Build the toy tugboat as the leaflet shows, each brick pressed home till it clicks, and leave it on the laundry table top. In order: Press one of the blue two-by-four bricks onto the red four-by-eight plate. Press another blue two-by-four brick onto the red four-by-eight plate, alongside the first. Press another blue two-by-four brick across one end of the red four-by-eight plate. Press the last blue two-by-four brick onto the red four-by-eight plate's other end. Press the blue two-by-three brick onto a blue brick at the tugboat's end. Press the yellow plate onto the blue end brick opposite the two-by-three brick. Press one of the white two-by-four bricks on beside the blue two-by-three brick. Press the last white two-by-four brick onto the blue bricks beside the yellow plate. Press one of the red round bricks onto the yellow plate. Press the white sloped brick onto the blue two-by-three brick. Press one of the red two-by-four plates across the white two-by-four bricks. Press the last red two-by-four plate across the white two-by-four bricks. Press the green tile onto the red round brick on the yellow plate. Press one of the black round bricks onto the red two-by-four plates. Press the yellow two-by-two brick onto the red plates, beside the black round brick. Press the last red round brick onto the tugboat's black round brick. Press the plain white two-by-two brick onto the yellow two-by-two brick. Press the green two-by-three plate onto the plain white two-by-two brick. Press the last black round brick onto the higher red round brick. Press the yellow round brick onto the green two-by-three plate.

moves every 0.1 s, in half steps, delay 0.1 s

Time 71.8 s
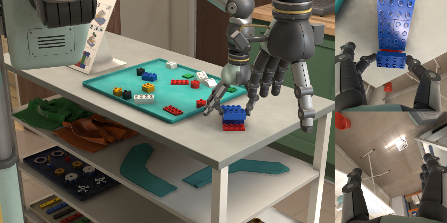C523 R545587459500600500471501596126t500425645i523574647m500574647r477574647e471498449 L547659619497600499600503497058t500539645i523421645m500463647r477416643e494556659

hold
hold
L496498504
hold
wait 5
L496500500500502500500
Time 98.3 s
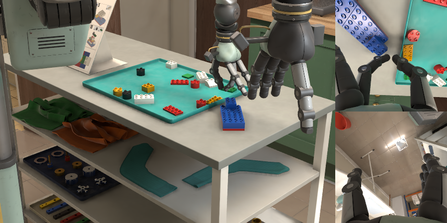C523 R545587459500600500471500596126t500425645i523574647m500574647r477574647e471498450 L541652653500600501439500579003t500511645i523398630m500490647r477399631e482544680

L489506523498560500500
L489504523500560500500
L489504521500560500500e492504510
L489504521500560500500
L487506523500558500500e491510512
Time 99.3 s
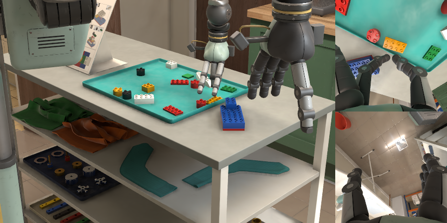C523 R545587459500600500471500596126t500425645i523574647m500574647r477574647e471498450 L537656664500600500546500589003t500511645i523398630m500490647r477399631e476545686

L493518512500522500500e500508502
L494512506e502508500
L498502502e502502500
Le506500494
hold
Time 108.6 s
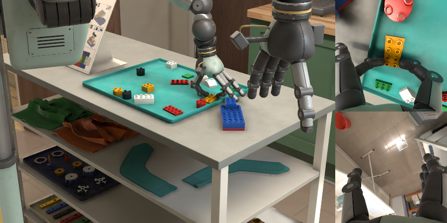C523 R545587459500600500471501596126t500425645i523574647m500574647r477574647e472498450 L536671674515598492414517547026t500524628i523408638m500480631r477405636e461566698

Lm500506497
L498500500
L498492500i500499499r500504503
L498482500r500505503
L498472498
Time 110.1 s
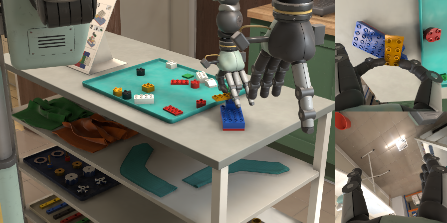C523 R545587459500600499471501596126t500425645i523574647m500574647r477574647e471498449 L546655634502600495472505596025t500524629i523402634m500481631r477404635e487556673

L520508409508552502500r500497498e552496403
L517524427506538500500i500498498r500498498e534504418
L510532455502522498500
L501530484500510500500r500496496
L498520498
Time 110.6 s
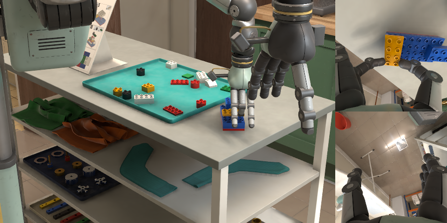C523 R545587459500600500471500596126t500425645i523574647m500574647r477574647e471498450 L550661617500600500503500600025t500524629i523403634m500481631r477403634e496558656

L494510502i500496496
L496502502
hold
Lr500495496
hold
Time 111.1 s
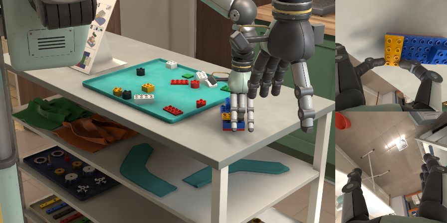C523 R545587459500600500471501596126t500425645i523574647m500574647r477574647e471498450 L550663617500600500503500600025t500524629i523404634m500481631r477403634e496559655

hold
Li500495496
hold
hold
L500500502494498498500
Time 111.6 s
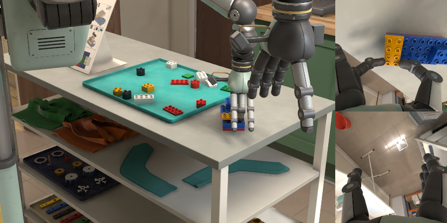C523 R545587459500600500471501596126t500425645i523574647m500574647r477574647e471498450 L550663617500600500503500600025t500524629i523400631m500481631r477399631e496559655

L502502502490498498500
L500504504
L498506502
L496506500
L496504498
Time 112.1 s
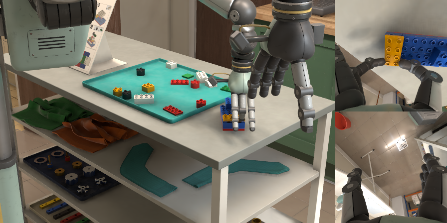C523 R545587460500600500471501596126t500425645i523574647m500574647r477574647e471498450 L551664617500600495502505600025t500524629i523399631m500481631r477399631e495560657

hold
hold
L498500502498500500500
Lt500499500m500501500
Lt500501500m500499500
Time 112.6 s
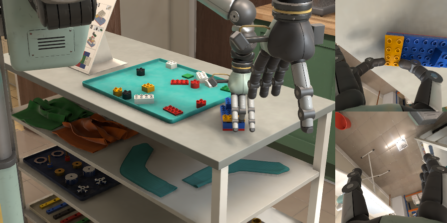C523 R545587459500600500471501596126t500425645i523574647m500574647r477574647e471498450 L551665617500600495502505600026t500524629i523399631m500481631r477399631e495560658

hold
Lt500502500m500498500
Lt500502500
Lt500504500m500496500
L496498500t500506500m500492500
Li500499499m500492500r500499499
Lt500503500
hold
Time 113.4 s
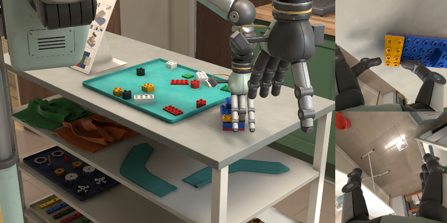C523 R545587459500600500471501596126t500425645i523574647m500574647r477574647e471498450 L551665617500600495502505600041t500530629i523399631m500472631r477399631e495560658

Li500498498r500498498
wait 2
Lr500497497
L498490502
L496480502
L488466503504500500500
L480458503508500500500
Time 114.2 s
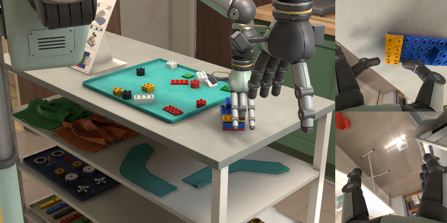C523 R545587459500600500471501596126t500425645i523574647m500574647r477574647e471498450 L550661617500600496502504600042t500531629i523399631m500471631r477399631e494558659

L478466503508500500500
L478478503506500500500
L486490503
L492496502
hold
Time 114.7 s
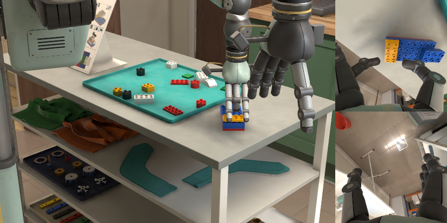C523 R545587459500600500471501596126t500425645i523574647m500574647r477574647e471498450 L546656618500600500502500600042t500531629i523399631m500471631r477399631e494555661

L498498500
Lt500501507i500496496m500507504r500496496
Lt500484504
Lt500486506m500507504
Lt500483503m500508503r500496496
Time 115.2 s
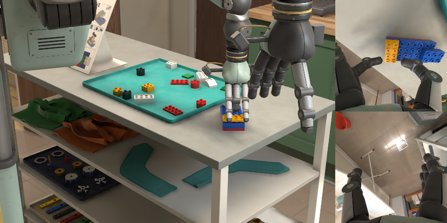C523 R545587459500600500471501596126t500425645i523574647m500574647r477574647e471498450 L546656617500600500502500600028t500523634i523399630m500477635r477399631e494555661

Lt500482500m500508503
Lt500484499m500508503
Lt500488499m500508502
Lt500494500m500508502
Lt500498502m500508502
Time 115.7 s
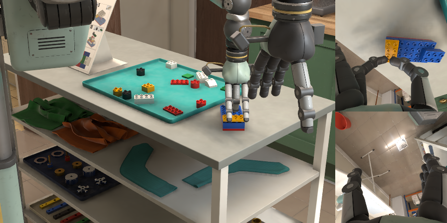C523 R545587459500600500471501596126t500425645i523574647m500574647r477574647e471498450 L546656617500600500502500600000t500504636i523399630m500488640r477398630e494555661

Lt500500503m500508501
Lt500502504m500506502
Lt500503504m500503502
Lt500504504m500500503
Lt500504504m500499503
L498502502m500499502
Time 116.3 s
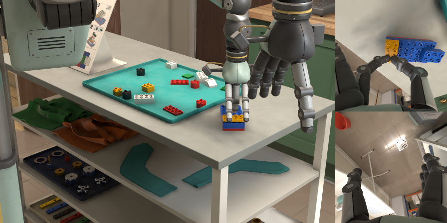C523 R545587459500600500471501596126t500425645i523574647m500574647r477574647e471498450 L546656617500600500502500600000t500509643i523399630m500491645r477398630e494555661

L498504500
L496506500
L496504500
L498504502
L498506502500502500500
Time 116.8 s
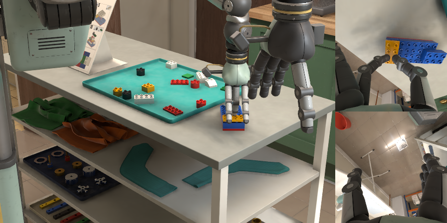C523 R545587459500600500471501596126t500425645i523574647m500574647r477574647e471498450 L546657617500600500502500600003t500511645i523399630m500490647r477398630e494555660

L498508502
L498510500
L496516500
L496526500
L496534502t500499499m500499501
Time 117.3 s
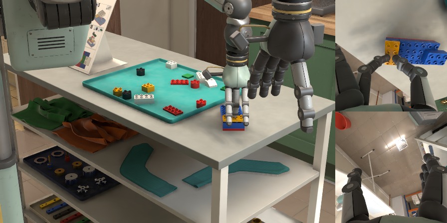C523 R545586459500600500471501596126t500425645i523574647m500574647r477574647e471498450 L546659617501600500503500600003t500512646i523399630m500491646r477398630e494557659

L496540504t500498499m500497503
Lt500495498m500497504
L496532506t500492497m500499503
L496516508t500490497m500500503
L497498512
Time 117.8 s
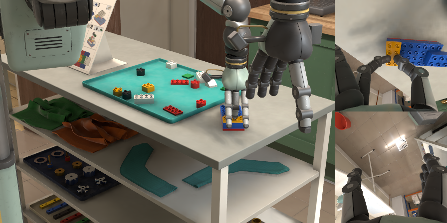C523 R545587459501600500471501596126t500425645i523574647m500574647r477574647e472498450 L546660617501600500503500600003t500514645i523399630m500493644r477398630e494558659

L496484510t500498500m500497504e502482502
L496472504t500500501m500494504
L494466498t500503501m500496502
L494474498m500499499
Lm500501498
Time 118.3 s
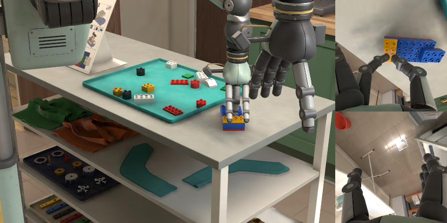C523 R545587459500600500471501596126t500425645i523574647m500574647r477574647e471498449 L546655618500600500503500600004t500510645i523398630m500488649r477398630e494553661

L498496502m500502499
hold
Lm500501500
Li500496496m500500499r500496496
Lt500509504m500491503
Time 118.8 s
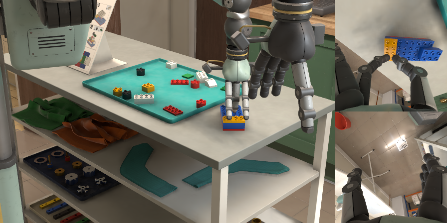C523 R545587460500600500471501596126t500425645i523574647m500574647r477574647e471498450 L546654618500600500503500600003t500511645i523398630m500490647r477398630e494553661

Lt500529507i500497497m500470506r500497497
Lt500549504i500498498m500449503r500499499
Lt500556497i500499499m500447497
Lt500542493m500462493
Lt500525493m500481495r500499499
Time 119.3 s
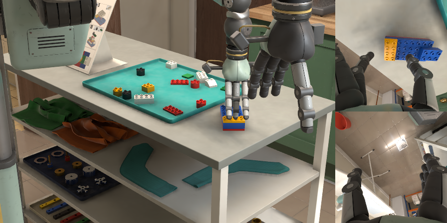C523 R545587459500600500471501596126t500425645i523574647m500574647r477574647e471498450 L546654618500600500503500600104t500559651i523398630m500438651r477398629e494553661

hold
hold
L484494511t500500499i500499499m500501500r500499499
L469488523500506500500t500496500m500505500
L448490541500522500500t500492500m500508500r500499499
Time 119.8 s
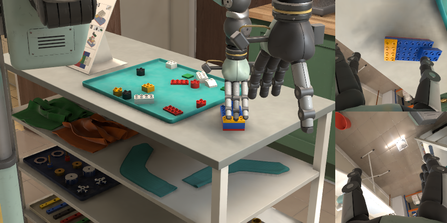C523 R545587459500600500471500596126t500425645i523574647m500574647r477574647e471498450 L544654619500600500504500600126t500574645i523398630m500427647r477398630e492552664

L426498554498538500500t500490499i500499499m500510499
L413502564498550500500t500490499m500510499
L409502568498558502500t500492499m500510499
L409504566498562502500t500493500m500510500
L411504564498562502500t500494500m500510500e437482567
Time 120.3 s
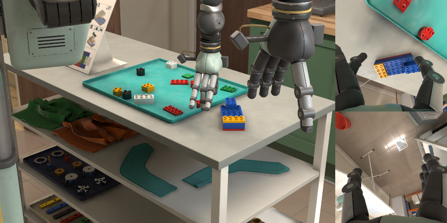C523 R545586460500600500471501596126t500425645i523574647m500574647r477574647e471498450 L524654635500600499545501589100t500561645i523399631m500443646r477399631e478548685

L411504564498562502500t500494500m500511500e435478561
L411504566498562502500t500493500m500505500
L409504566498562502500t500492500m500505500
L409504566498562502500t500491500m500504500e416504554
L411504564500562502500t500499500m500502500e406516554
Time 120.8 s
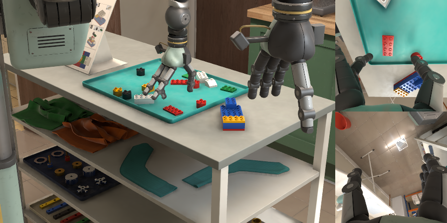C523 R545587459500600500471500596126t500425645i523574647m500574647r477574647e472498449 L500655652498600498587502550080t500552645i523399631m500454646r477399631e457545702

L413506564500560502500t500494500i500500499m500516499r500500499e408516544
L421510558500548502500t500502499i500498498m500501500r500499499e412518536
L436510545500532502500t500498499r500498498e423520528
L457516530500518500500t500499500m500498500e451522514
L479518515t500496500m500497500r500496496
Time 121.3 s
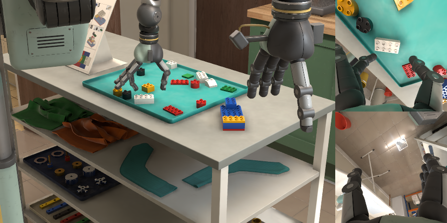C523 R545586460500600500471501596126t500425645i523574647m500574647r477574647e472498450 L480658667497600499600503509072t500549645i523400632m500458646r477401632e434551711

L490512506i500496496
hold
Lr500497498
Li500498498
L500500500t500501500m500498500r500497497
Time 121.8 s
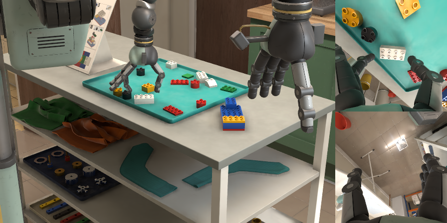C523 R545587460500600499471501596126t500425645i523574647m500574647r477574647e472498450 L478660668497600500600503508071t500546645i523400631m500457646r477399631e433552711

L502510498500502502500
L504522494r500499499
L502524496
L498522498
L498516500
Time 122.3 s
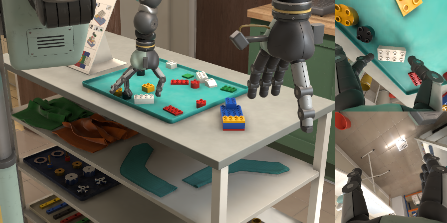C523 R545587460500600499471501596126t500425645i523574647m500574647r477574647e472498450 L479664668496600500600504507073t500546645i523401632m500455646r477397629e437554710

L496512500
L498506500
hold
hold
hold
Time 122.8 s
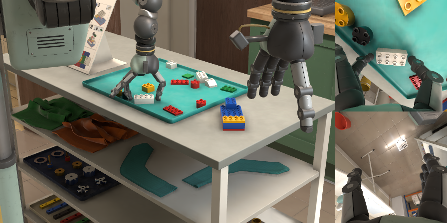C523 R545587460500600499471501596126t500425645i523574647m500574647r477574647e472498450 L479667667496600500600504507073t500546645i523401632m500455646r477397629e437555710

Lt500497500m500504500
Lt500493500m500507500
Lt500490500m500505500
Lt500495500m500505500
Lt500495500m500505500
Lt500498500r500501501
Lt500493499i500499499m500512498r500505504
Lt500487498i500503502m500520496r500506505
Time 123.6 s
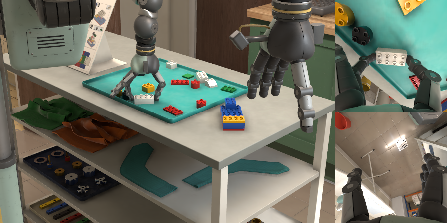C523 R545587460500600499471501596126t500425645i523574647m500574647r477574647e472498450 L479667667496600500600504507060t500540645i523401632m500461647r477398629e437554710

Lt500486498i500506504m500520496r500506505
Lt500485497i500506504m500521496r500506505
Li500503502r500506505
Lr500507505
Li500499499r500507504
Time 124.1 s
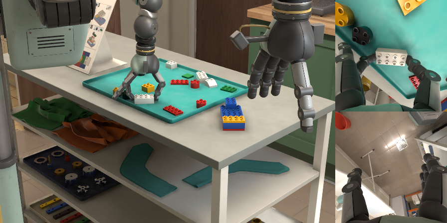C523 R545587460500600499471501596126t500425645i523574647m500574647r477574647e472498450 L479667667496600500600504507058t500538645i523412641m500463646r477407637e437554710

L498490500t500486498r500506504
L498472500r500506504
L516458491r500506504
L541450478500502500500r500503502
L567454467
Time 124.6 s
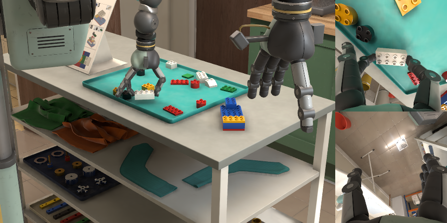C523 R545586460500600499471501596126t500425645i523574647m500574647r477574647e472498450 L482660666496600500600504507058t500538645i523416643m500463646r477416643e440551709

L582470458500504500500r500499499
L594482452500504500500e598482455
L594488452500504500500
L592490454500504498500r500501500
L590492454500504498500r500503501
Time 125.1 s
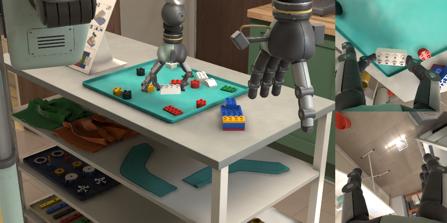C523 R546587460500600499471501596126t500425645i523574647m500574647r477574647e472498450 L506654654496600500600504503058t500538645i523416643m500463646r477416643e464548697

L592490454500504500500
L594490452500504500500r500504502
L592490452500504498500
L590492454500504498500
L584494458500504498500
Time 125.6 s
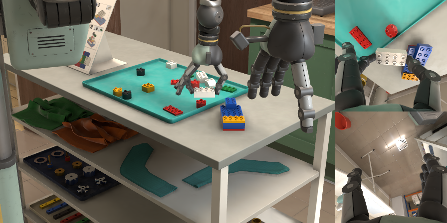C523 R545587459500600499471501596126t500425645i523574647m500574647r477574647e471498450 L532651641496600500600504499058t500538645i523416643m500463646r477421645e483548679

L572500463
L555506473500502498500
L529514487
L510514496
L500508500
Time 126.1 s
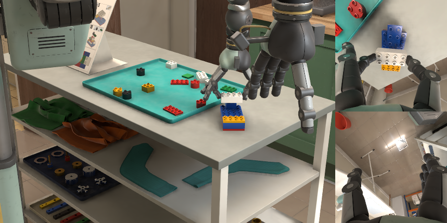C523 R545587459500600500471501596126t500425645i523574647m500574647r477574647e471498450 L547653633496600500600504497058t500538645i523416643m500463646r477422645e491551666

L498500502
hold
hold
hold
hold
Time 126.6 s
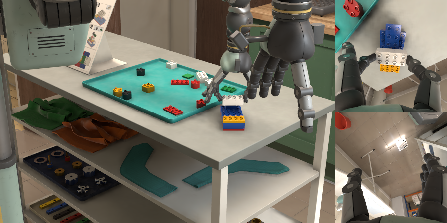C523 R545587459500600500471501596126t500425645i523574647m500574647r477574647e471498450 L547654633496600500600504497058t500538645i523416643m500463646r477422645e491551666

hold
L496500500
L496502500502500502500
L496506500
L496508500
L496510500
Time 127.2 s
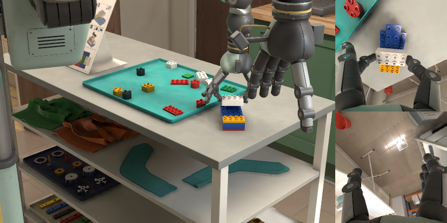C523 R545587459500600500471501596126t500425645i523574647m500574647r477574647e471498450 L547655633495600501600505497058t500538645i523416643m500463646r477422645e492552665

L498510502
L498510502
L496508502
L496508502
L496508502
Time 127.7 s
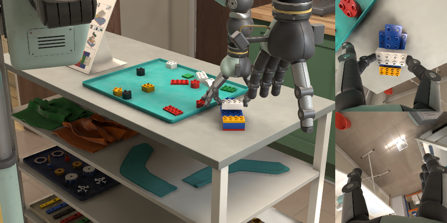C523 R545587459500600500471501596126t500425645i523574647m500574647r477574647e471498450 L547658633495600501600505497058t500538645i523416643m500463646r477422645e492554665

L498508502
L498508502e506502492
L498508500e504500490
L498504500
hold
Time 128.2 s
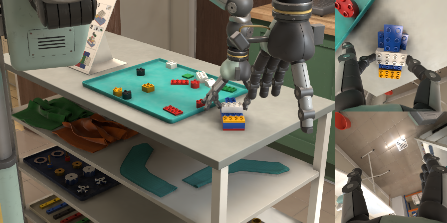C523 R545586459500600500471501596126t500425645i523574647m500574647r477574647e471498450 L547660633495600501600505497058t500538645i523416643m500463646r477422645e492554664

L496502502
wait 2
Lt500493499i500498499m500511499
Lt500501500i500499500m500501500
Lm500499500
hold
Lt500501500i500501500m500499500
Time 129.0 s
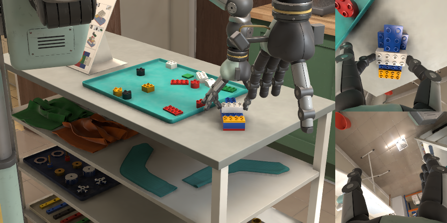C523 R545587459500600500471501596126t500425645i523574647m500574647r477574647e471498450 L547661633495600501600505497061t500540645i523416643m500461646r477422645e492554664

Lt500501500i500499500r500498499
Lt500505500i500497498m500495500r500494497
Lt500508500i500489493m500494500r500486492
Lt500506500i500488492m500496500r500484490
Lt500503500i500490493r500487491
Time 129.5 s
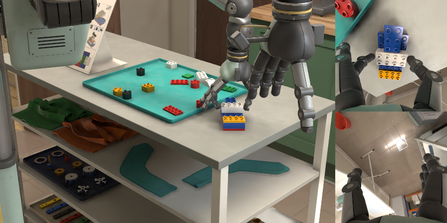C523 R545587459500600500471501596126t500425645i523574647m500574647r477574647e471498450 L547661633495600501600505497072t500546645i523408638m500456646r477410639e492554664

Li500494495r500489492
Li500495496r500492494
L498496500
L498488500i500494494r500498498
L496478500500500498500i500496496
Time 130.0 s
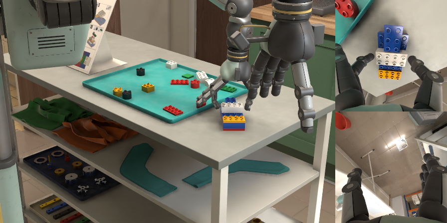C523 R545587459500600500471501596126t500425645i523574647m500574647r477574647e471498450 L547660633495600501600505497073t500547645i523401632m500456646r477398630e492554664

L496468502500500496500i500496497
L494466504498500494500i500498498r500497498
L494470504498500494500i500496497
L496480504i500498498r500498498
L496492502500500498500
